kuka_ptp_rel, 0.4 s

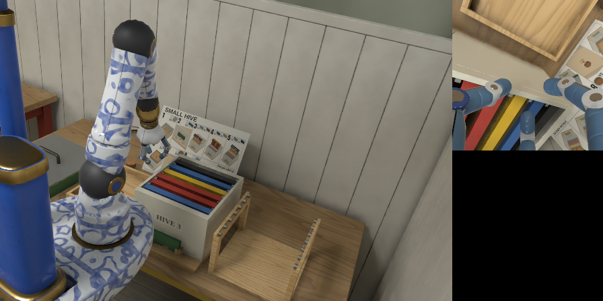R joints 5 13 31 132 -25 22 39, 424 150 975, 27 7 -96, 95 12 28, 42, tips 0 -29 146, 25 15 147, -25 14 147. Torso joints 572. Base. Camera -512 -637 1714, 77 41 -49, 53 -83 14

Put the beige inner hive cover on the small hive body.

PTP_REL {A1 -23.55, A2 7.75, A3 -12.70, A4 2.64, A5 -18.19, A6 -5.38, A7 29.12}
